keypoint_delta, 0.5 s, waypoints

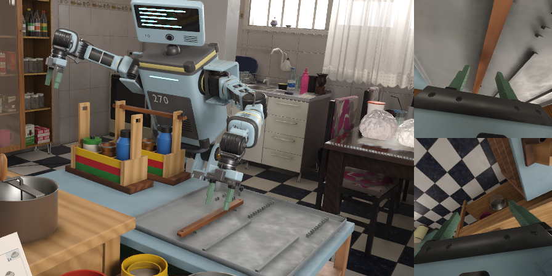R -684 286 2022, -19 97 -15, 59 -1 -80, 110. L 73 558 1394, -19 94 -28, 83 0 -56, 59. Base. Camera 1397, 2 23 97, 100 -7 0

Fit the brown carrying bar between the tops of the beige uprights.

R500500500 L491537489487500508512500491 B500500500
